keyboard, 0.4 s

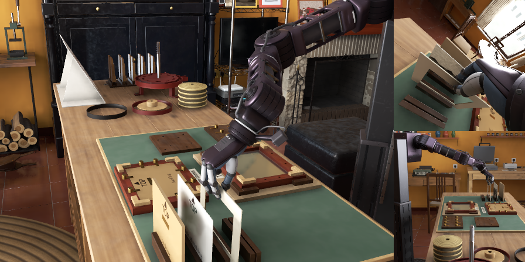R 52 412 750, 0 100 0, -94 0 -35, 0, tips 13 33 104, 20 43 105, 5 44 105, -8 34 48, -18 35 43. Base. Camera 568, 1 35 94, 100 -2 0

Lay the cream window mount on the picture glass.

> a1 r23 ring 0 1 -1 little 0 1 -1
